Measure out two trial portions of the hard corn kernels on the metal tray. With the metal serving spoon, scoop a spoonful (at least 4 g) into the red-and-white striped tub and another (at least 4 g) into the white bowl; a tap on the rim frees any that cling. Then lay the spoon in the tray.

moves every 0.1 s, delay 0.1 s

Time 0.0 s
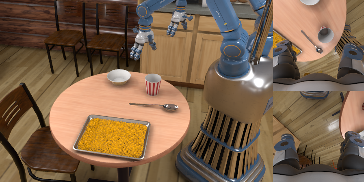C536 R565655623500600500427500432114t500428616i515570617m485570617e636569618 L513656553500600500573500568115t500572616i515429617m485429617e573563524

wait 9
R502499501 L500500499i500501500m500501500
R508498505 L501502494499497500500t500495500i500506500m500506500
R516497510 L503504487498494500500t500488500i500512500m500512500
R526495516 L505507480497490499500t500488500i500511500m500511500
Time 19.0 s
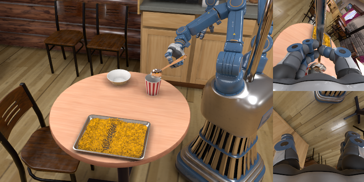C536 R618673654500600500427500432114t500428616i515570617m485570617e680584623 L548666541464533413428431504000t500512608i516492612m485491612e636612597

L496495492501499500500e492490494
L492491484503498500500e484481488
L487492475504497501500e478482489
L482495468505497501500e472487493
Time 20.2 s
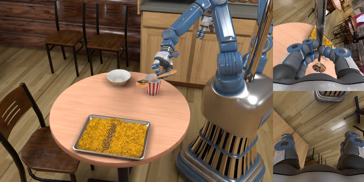C536 R618673655500600500427500432114t500428616i515570617m485570617e680584623 L529664509474550417430431481000t500512608i516492612m485491612e602596582

L491501484502499502500e485474435
L492501486502499501500e487482436
L492502486502499501500e487487431
R500499499 L492502485503498501500e486493417
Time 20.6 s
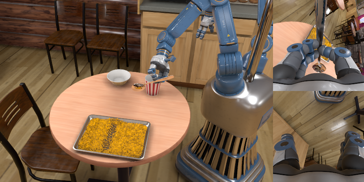C536 R618673654500600500427500432114t500428616i515570617m485570617e680584623 L524665500475553419431432476000t500512608i516492612m485491612e593583545

L492499484503498502500e488503402
L492499483503499502500e488517399
L485506472504498501500e487521429
L476511457507496502500e488517464
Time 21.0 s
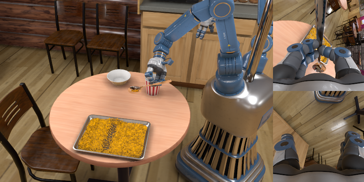C536 R618673654500600500427500432114t500428616i515570617m485570617e679584623 L521665494476556421433431472000t500512608i516492612m485491612e588585513

L471513450508495503500e489514479
L472513447508495504500e489516478
L472515448508496504500
L473517449508496505500
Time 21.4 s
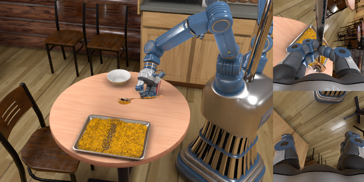C536 R618673654500600500427500432114t500428616i515570617m485570617e680584623 L507672471480565427439433458000t500512608i516492612m485491612e581596495

L472523449508495505500
L471529447508495505500e484541462
L472535449508496506500e484545464
L475537452507496506500e484545471
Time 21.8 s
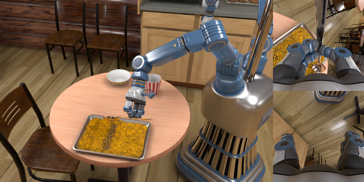C536 R618673654500600500427500432114t500428616i515570617m485570617e680584623 L494683449481572434447436445000t500512608i516492612m485491612e573613480

L480535463505497505500e485540480
L485532475503498504500e488533487
L491526488499500503500e491522493
L497520498494501503500
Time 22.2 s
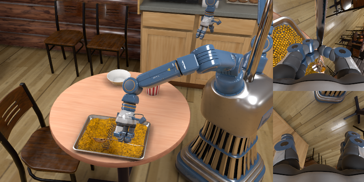C536 R618673654500600500427500432114t500428616i515570617m485570617e680584623 L487697436480576438452437438000t500512608i516492612m485490612e568626474

L500515505494501502500
L501511508
L503507513
L504503520
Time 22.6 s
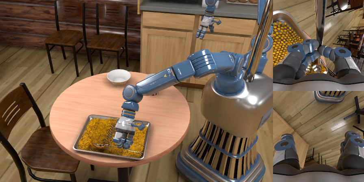C536 R618673654500600500427500432114t500428616i515570617m485570617e679584623 L486705438478571433454432443000t500512608i515492612m485491612e566629474

L504500526
L505499530
L505500532e498494506
L505500533502499499500e498496505
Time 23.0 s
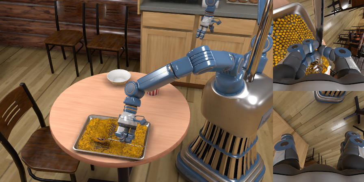C536 R618673654500600500427500432114t500428616i515570617m485570617e679584623 L488706448478571433454432443000t500512608i515491612m485491612e565626477

L505500533e497495506
L506500533
L505500532501500500500
L505500530502500500500
